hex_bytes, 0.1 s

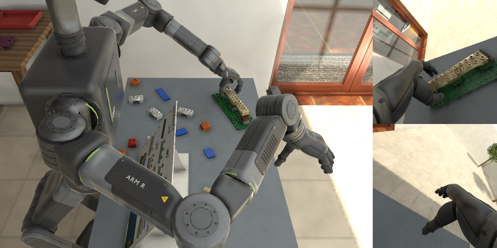R 302 641 534, 0 100 0, 100 0 2, 96, tips 15 -12 123, 21 106 124, 4 106 125, -13 107 122, -28 104 102. L 196 861 1125, 0 100 -1, -92 0 -38, 57, tips 15 -12 124, 24 -83 125, 7 -84 125, -9 -41 60, -21 -39 57. Base. Camera 1688, 0 69 73, 100 0 0

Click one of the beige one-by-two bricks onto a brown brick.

8008008008008008000008008008008008008008008008008008008008008008008018007918008008005A2800800800800800800800800800800800800800800800800800800
